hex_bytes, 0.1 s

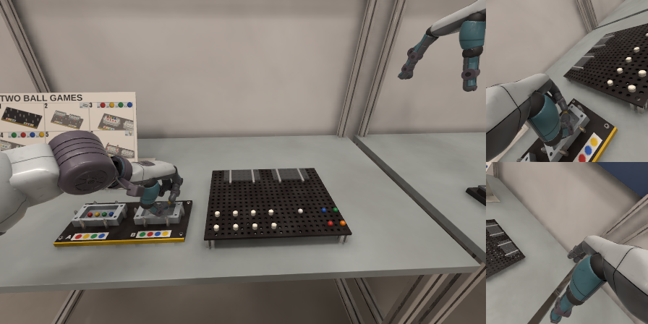R 455 107 565, 0 100 0, -39 0 92, 119, tips 21 -14 152, 30 130 154, 6 130 155. L -194 402 451, 6 99 12, -37 13 -92, 0, tips 24 -45 133, 27 -71 135, 9 -55 81. Base. Head -23 31. Camera 1245, 0 52 86, 100 0 0

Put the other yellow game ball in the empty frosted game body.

8008008008008008000008008008008008008008008008007FF80680C800800800FFF800800800800800800800800800800800800800800
